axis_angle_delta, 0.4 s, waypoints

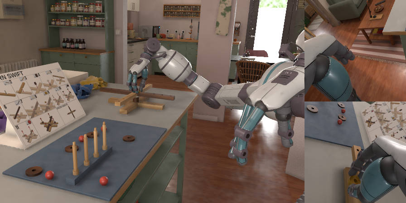R 444 -826 971, 1 1 -100, 95 31 1, 17, tips 22 41 152, 34 78 154, 9 78 154. L 585 138 1089, 0 0 -100, -100 0 0, 119, tips 21 14 152, 30 -130 154, 6 -130 154. Base. Camera 1025 494 1331, -43 -86 -28, -90 44 3

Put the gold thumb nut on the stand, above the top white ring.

right position: -2.6 -8.1 1.4; rotation: -0.11 0.12 0.99 4.2; gripper: 0.2; thumb: 0.4 3.4 -1.4; index: -0.3 -1.8 -0.6; middle: -0.1 -1.7 -0.8
left position: 0.0 0.0 0.0
